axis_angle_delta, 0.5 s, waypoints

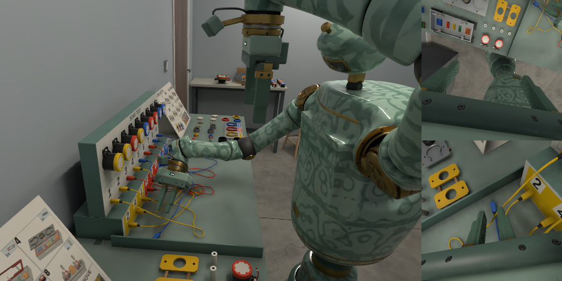R 564 -22 86, 26 65 -71, 93 -37 0, 21. L 348 220 491, 0 0 -100, 0 -100 0, 110. Base. Camera 431 711 620, -1 -93 -38, -100 0 4

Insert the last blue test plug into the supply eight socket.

right position: 0.2 -2.5 -3.2; rotation: -0.04 0.05 -1.00 1.8; gripper: 2.1
left position: 0.0 0.0 0.0
base: 0.0 0.0 0.0
